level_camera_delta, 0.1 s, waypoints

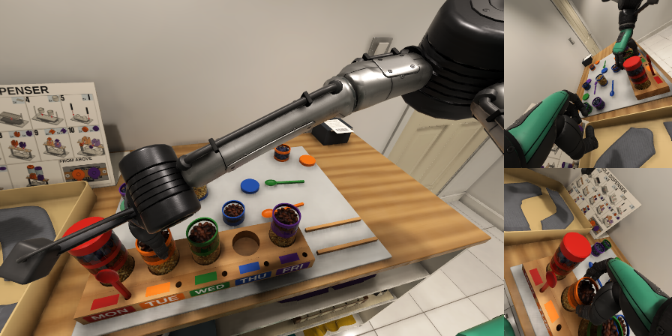R -165 325 194, -1 100 -1, -70 0 72, 49, tips 14 14 124, 24 77 125, 6 78 125, -10 43 56, -22 42 51. L -484 227 235, 20 97 14, -79 24 -56, 10, tips 18 -29 106, 18 -65 108, 6 -43 74, -10 -40 66, -21 -39 60. Base. Head -14 31. Camera 438, 2 62 78, 100 -3 0

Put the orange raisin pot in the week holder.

R501500500500497500508t500496500i500505500m500505500r500500500l501499501 L500500501500500500501t500500500i500499500m500500500r500501500l500500500 B500501500 E501500
